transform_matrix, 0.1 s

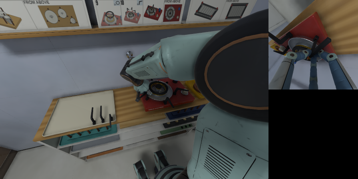R 421 -61 136, 15 -48 -86, 94 35 -3, 3, tips 0 -13 146, 5 5 145, -7 5 144. Base. Head -23 45. Camera 58 179 584, 65 -27 -71, -39 -92 0
matrix: -0.316 0.937 0.148 0.421 0.803 0.347 -0.485 -0.061 -0.506 -0.034 -0.862 0.136; gripper: 0.003; thumb: 0.000 -0.013 0.146; index: 0.005 0.005 0.145; middle: -0.007 0.005 0.144
base: 0.000 0.000 0.000
head: -0.395 0.784

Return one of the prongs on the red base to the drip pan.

matrix: -0.316 0.937 0.147 0.424 0.812 0.348 -0.468 -0.073 -0.490 -0.028 -0.871 0.155; gripper: 0.000; thumb: 0.000 0.003 0.137; index: -0.007 -0.009 0.135; middle: 0.006 -0.007 0.134
head: -0.394 0.784
